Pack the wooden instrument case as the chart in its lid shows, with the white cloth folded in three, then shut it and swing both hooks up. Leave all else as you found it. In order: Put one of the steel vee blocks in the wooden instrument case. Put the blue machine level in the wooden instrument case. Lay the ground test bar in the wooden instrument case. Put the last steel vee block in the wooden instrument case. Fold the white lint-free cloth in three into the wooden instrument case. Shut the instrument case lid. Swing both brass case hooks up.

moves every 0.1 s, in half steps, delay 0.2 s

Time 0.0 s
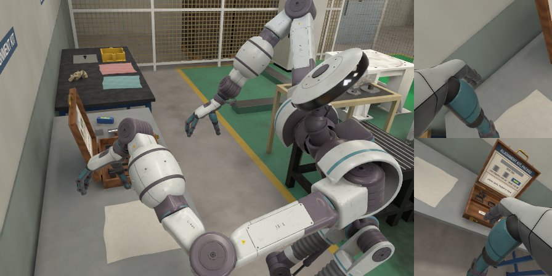C529 R505684592500600500401500486119t521486652i530630654m506630655e602544615 L421677473501600500599499514119t522514652i530370654m506370654e511666391

hold
R500494500e503496502 L500492500e500510510
R500478500e510486507 L500474500e503520530
R500458500499500502500e514470508 L502454501499500502500e504518544
R500444500e513456503 L500440500e506504548
R502444501e510452500 L502440501499500502500e506494548
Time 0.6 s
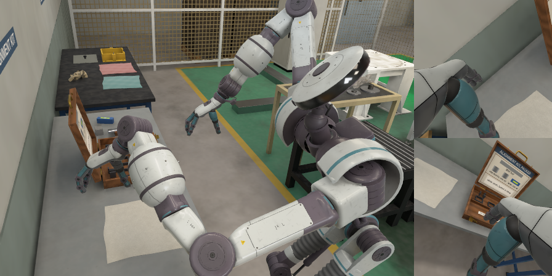C529 R504678592499600499401499486119t521486652i530630654m506630655e604541616 L421669473500600500599500514119t522514652i530370654m506370654e512669396

R500450500e505456504 L500450500e510490543
R500458500e503462512 L500460497e512490540
R498466499e501472526 L498472499e516492542
R500482500501500498500e498490542 L499490502500500497500e520504543
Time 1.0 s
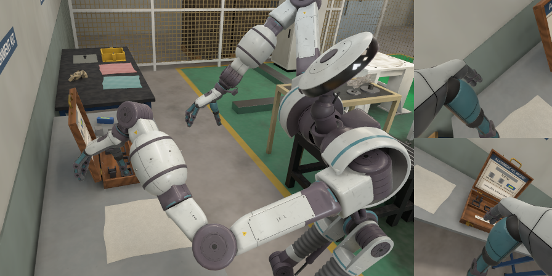C529 R505668592499600499401499486119t521486652i530630654m506630655e606532617 L421659473499600501599501514119t522514652i530370654m506370654e514667405

R500498500 L500508503e515516534
Le507516518
R500502500
hold
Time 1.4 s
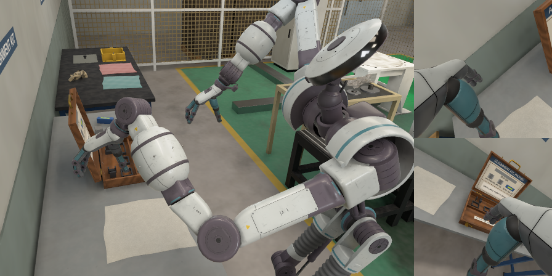C529 R505668592500600500401500486119t521486652i530630654m506630655e605531623 L421660474501600501599499514119t522514652i530370654m506370654e517669412

hold
hold
B500498501
L499500502 B500496502
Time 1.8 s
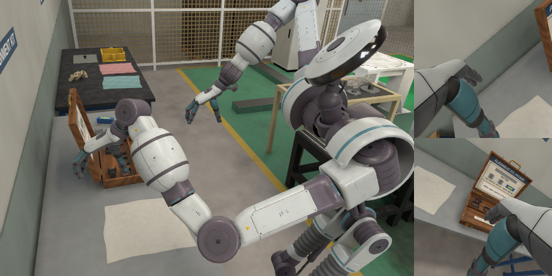C529 R505667592500600500401500486119t521486652i530630654m506630655e606531622 L421659473500600501599499514119t522514652i530370654m506370654e516669412

B500493503
R499500502 B499491504
B499488505
B499486506
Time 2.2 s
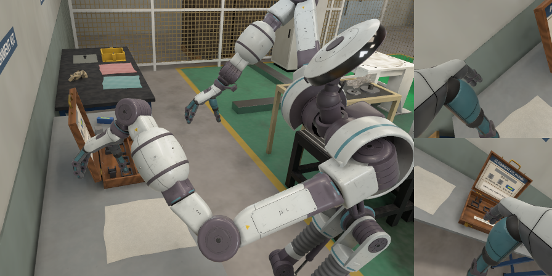C529 R503667593500600500401500485119t521486652i530630654m506630655e604531625 L420659474500600501599499515119t522514652i530370654m506370654e517669413

B499483507
B499481508
B499479509
B499477510
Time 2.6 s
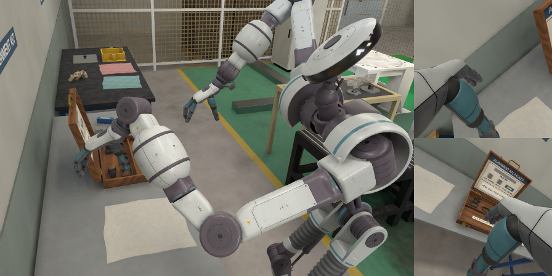C529 R501667597500600500401500483119t521486652i530630654m506630655e601531631 L420659476500600501599500517119t522514652i530370654m506370654e518669418

B499475511
B499473512
B499471513
B499469514
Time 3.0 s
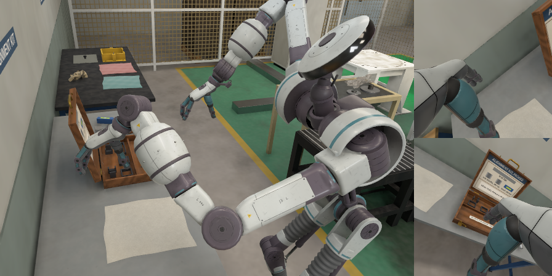C529 R497667603500600500402500480119t521486652i530630654m506630655e596531640 L420659480500600501598500520119t522514652i530370654m506370654e519669424

B498468515
B498466515
B498465515
B499463516
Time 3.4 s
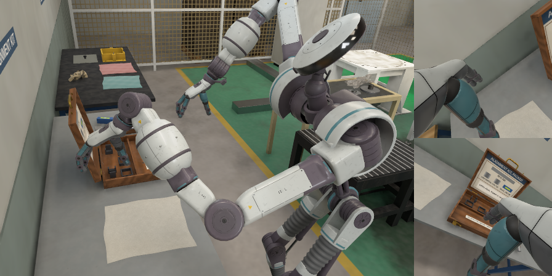C529 R491667611500600500403500476119t521486652i530630654m506630655e588531651 L419659484500600501597500524119t522514652i530370654m506370654e521669433

B499462517
B499461518
B498460518
B498459518
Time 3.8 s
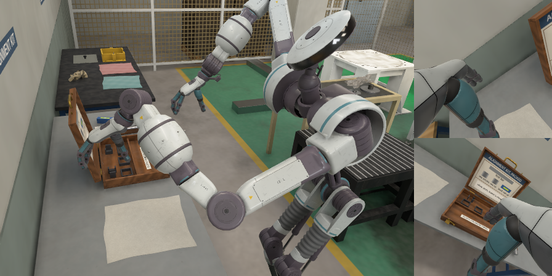C529 R483667621500600500404500471119t521486652i530630654m506630655e579531664 L418659490500600501596500529119t522514652i530370654m506370654e522669443

B498458518
B498458518
B498458519
B498458519
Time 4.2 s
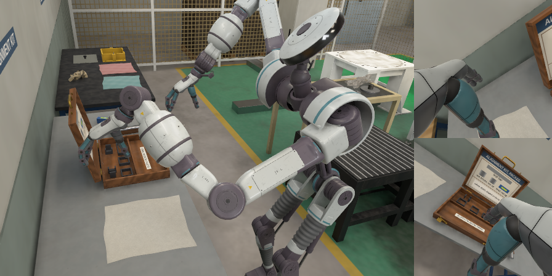C529 R474667630500600500406500466119t521486652i530630654m506630655e568531679 L417659497500600501594500534119t522514652i530370654m506370654e523669454

B499457519
B499457519
B498457519
B498458518
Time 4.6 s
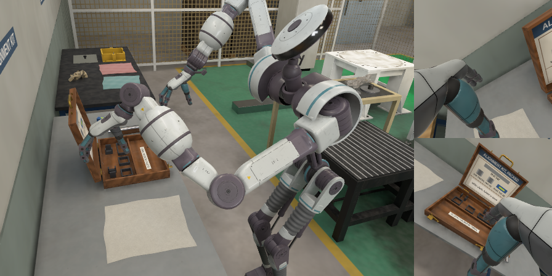C529 R465667639500600500408500461119t521486652i530630654m506630655e556531692 L415659502500600501592500539119t522514652i530370654m506370654e523669466

B498458518
B498459518
B498460518
B499461518
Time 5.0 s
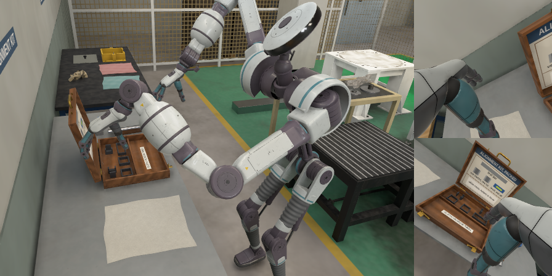C529 R456667647500600500410500456119t521486652i530630654m506630655e544531705 L413659508500600501590500544119t522514652i530370654m506370654e523669478

B499461517
B498462516
B498464516
B498466515
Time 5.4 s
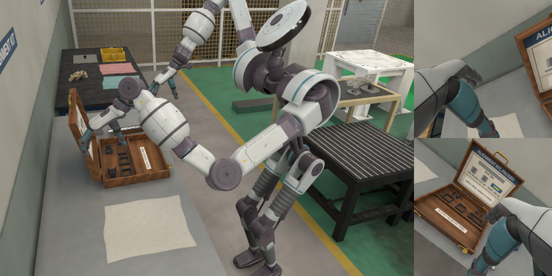C529 R447667654500600500413500452119t521486652i530630654m506630655e532531717 L410659513500600501588500548119t522514652i530370654m506370654e522669488

B499467515
B499468514
B499470513
B499472512
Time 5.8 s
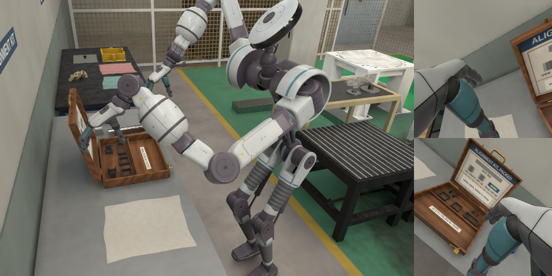C529 R439667659500600500415500448119t521486652i530630654m506630655e521531726 L408659517500600501586500552119t522514652i530370654m506370654e521669497

B499474511
B499476511
B498479510
B499481509
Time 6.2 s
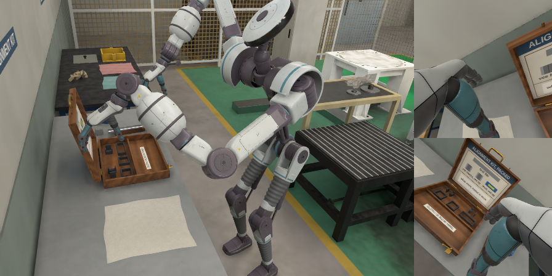C529 R433667664500600500416500446119t521486652i530630654m506630655e512531733 L406659521500600500584500554119t522514652i530370654m506370654e519669505

B499483507
B499485506
B499487506
B500489505
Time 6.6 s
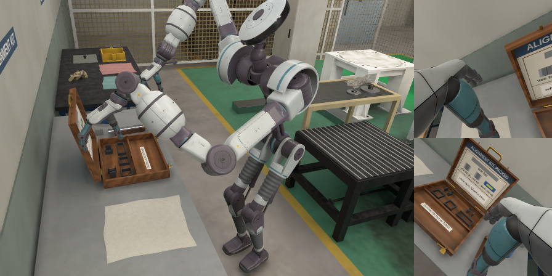C529 R428667666500600500417500444119t521486652i530630654m506630655e506531738 L405659523500600501583500556119t522514652i530370654m506370654e519669509

B500492504
B500495502
B500497501
hold
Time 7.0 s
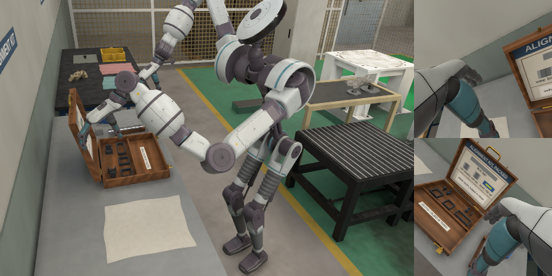C529 R426667667500600500418500443119t521486652i530630654m506630655e503531740 L405659524500600500582500557119t522514652i530370654m506370654e518669512

hold
hold
hold
Re503514520
Re505526534
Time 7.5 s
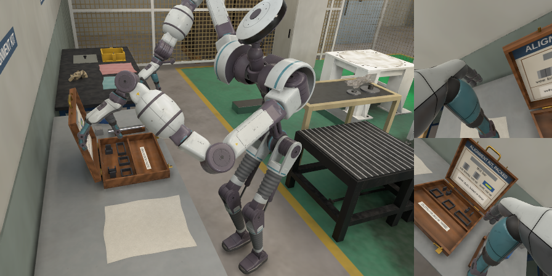C529 R426667667500600500418500443119t521486652i530630654m506630655e503531740 L405659524500600501582500557119t522514652i530370654m506370654e518669512

Re504534541
Re504538544
R500500500e506546552
Re505554556
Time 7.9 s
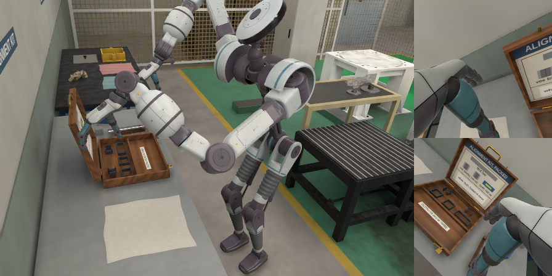C529 R426667668500600500418500443119t521486652i530630654m506630655e504537748 L405659524500600501582500557119t522514652i530370654m506370654e518669512

Re505562559
Re505568559
Re503574558
Re503578555
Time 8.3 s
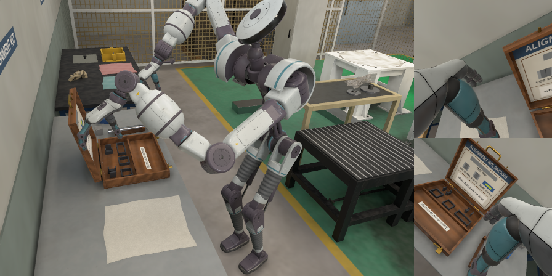C529 R426667668500600500418500443119t521486652i530630654m506630655e505549760 L405659524500600501582500557119t522514652i530370654m506370654e518669512

Re503580552
R501502498e500572543
Re499544524
hold
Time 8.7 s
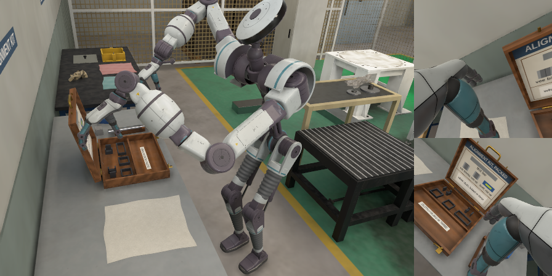C529 R426667668500600499418500443119t521486652i530630654m506630655e506565770 L405659524500600501582500557119t522514652i530370654m506370654e518669512

hold
hold
hold
R470510503498512499500t500501501i500499501m500498500 L526514509499506502500e530504470
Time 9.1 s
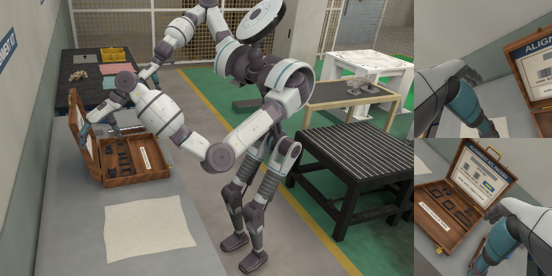C529 R426667667500600500418500443119t521486652i530630654m506630655e506567771 L405659524500600501582500557119t522514652i530370654m506370654e518669512

R440522502497524498500t500505501i500495501m500495500 L555528517498512503500e558520454
R413534502497540498500t500508501i500492501m500492500 L580544521498520503500e579548452
R400540499497550498500t500511501i500491500m500490500 L591552526498528506500e589566462
R394544500496560499500t500512501i500495499m500489500 L598556527498532506500e601570466
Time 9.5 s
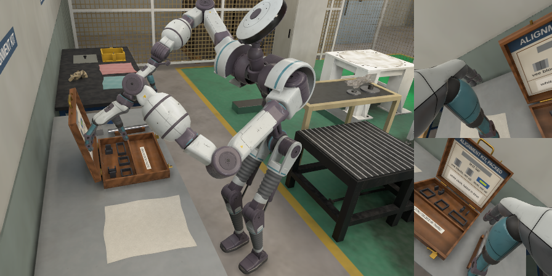C529 R416671668501600498410500456113t521490653i530621656m506625654e497574772 L414664526498600499586503550119t522514652i530370654m506370654e527673505

R397540500494564501500i500497498m500489500 L599554528498534506500e607564469
R403540502496566502500i500496499m500489500 L601552529498536506500
R407542500496566502500t500501498i500493499m500489500 L602556528500536507500
R408542498498566503500t500504499i500491500m500495500 L601554526500536507500
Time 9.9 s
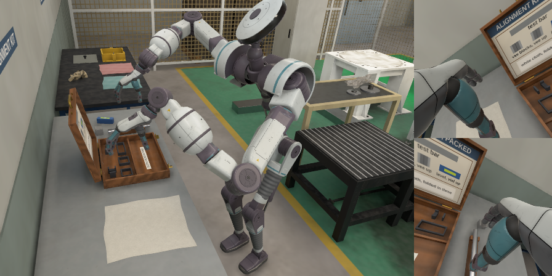C529 R393680668501600492400501504089t521502654i530614655m506610654e479595770 L436676533491600497596510525119t522514652i530370654m506370654e549686498

R410544499498566503500t500508500i500496500m500495500 L599556528501536506500
R410546499496566505500t500504500i500495500 L599554528501534506500
R410548499498566506500t500504500i500496500 L598554527501530506500
R408554498498564506500t500503500e436646416 L585546524502524504500
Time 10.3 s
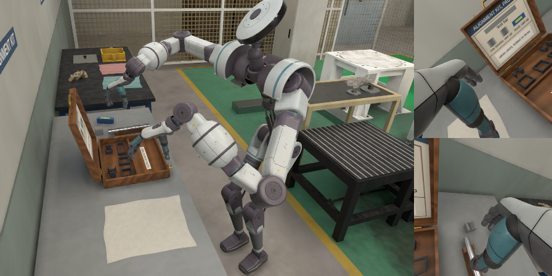C529 R374689669495599488413502549076t521509654i530606655m506604654e464624762 L456687538485599498599515502119t522514652i530370654m506370654e574695494

R408560498498564506500t500503500e442630408 L567536518503518502500
R412570496500560507500i500498500m500499500e448612403 L537520511
R422580496501552506500t500506500i500495500m500497500 L513510503
R448578498502536504500t500501500i501500500m500501500
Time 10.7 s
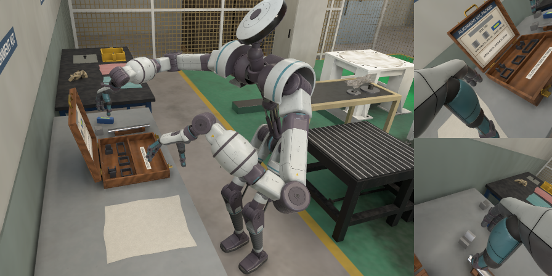C529 R358700669489599489438502578071t521511653i530603655m506603654e452651745 L468693541482598501598518492119t522514652i530370654m506370654e592698492

R476568499502520504500i500501500m500501500
R494540501
hold
L502498501
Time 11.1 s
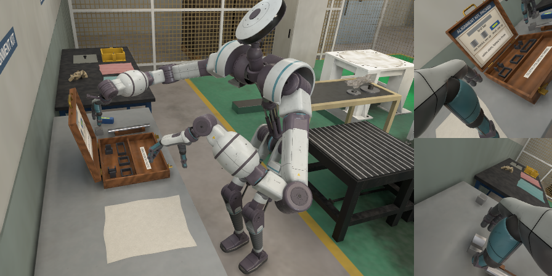C529 R351713669486599491452501588069t521513653i530602655m506603654e449661735 L467693541483599501598517492119t522514652i530370654m506370654e593698492

hold
hold
R500502500500502500500
R496514502
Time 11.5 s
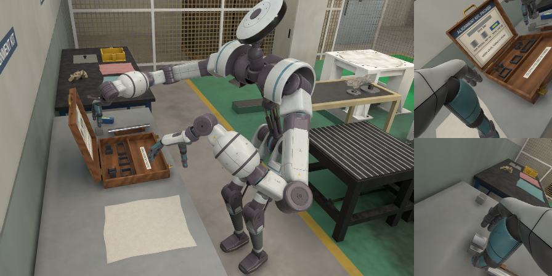C529 R351713669485599491452500588069t521513653i530603655m506603654e449661735 L468693541483599501598517492119t522514652i530370654m506370654e593698492

R488536506500502500500
R486554509500502500500
R491558506
R496542502e501510496
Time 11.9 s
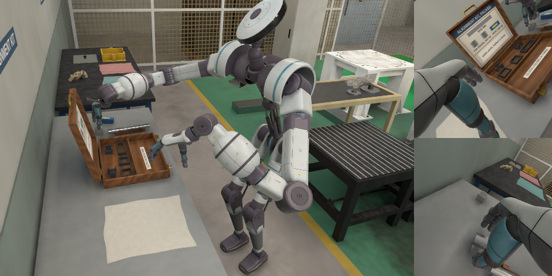C529 R349719670485599492453501589069t521513653i530603655m506603654e449664734 L468693541483599501598517492119t522514652i530370654m506370654e593698492

R500520500
hold
hold
hold
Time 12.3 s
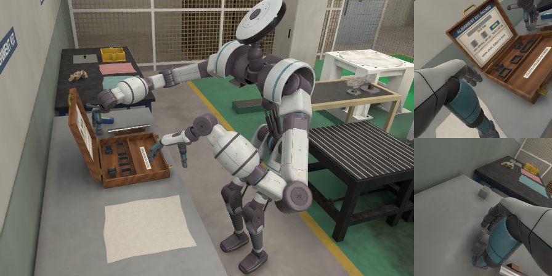C529 R348725670485599492454500589069t521513653i530603655m506603654e449665733 L468693541483599501598517492119t522514652i530370654m506370654e592698492

Rt500503500i500497500m500496500
Rt500507500i500493500m500493500
Rt500510500i500490500m500490500
Rt500511500i500489500m500489500
Rt500510500i500489500m500489500
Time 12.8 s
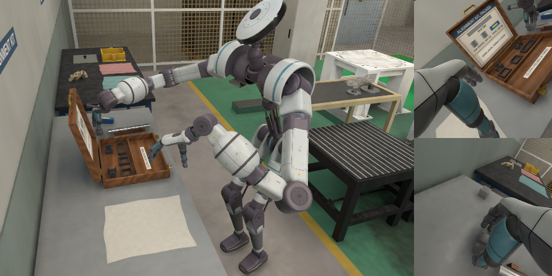C529 R348725670485599492454500589057t521519654i530596655m506596655e449665733 L468693541483599501598517492119t522514652i530370654m506370654e592698492

Rt500505500i500499500m500499500
Rt500506499i500495499m500499499
Rt502521495i500487496m500495497
Rt503533490i500477494m500488496
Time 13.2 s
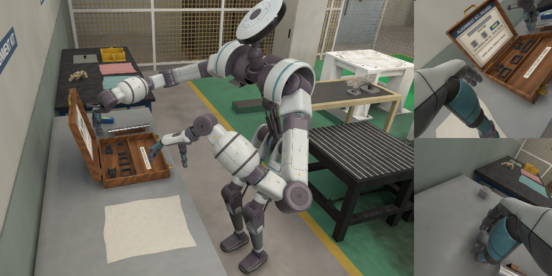C529 R348725670485598492454500589047t521524654i530591655m506591655e449665733 L468693541483599501598517492119t522514652i530370654m506370654e592698492

hold
R500482500t503534490i499475494m500486497
R500450500500498500500
R508422486500484500500t503534490m501486496
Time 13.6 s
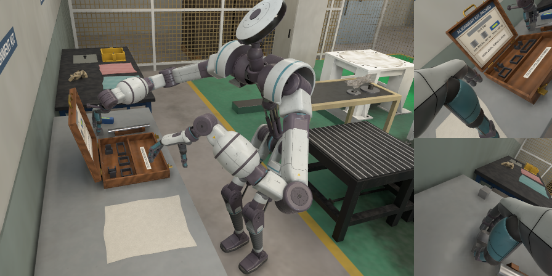C529 R348725670485599492454500589043t522526653i530590654m506591654e449665733 L468693541483599501598517492119t522514652i530370654m506370654e592698492

R525406467503464500500m501487496
R544418446503448500500t503533491i500477494
R555436431503440500500e509456537
R559460422501436498500t503531491i500478494m501488496e510462533
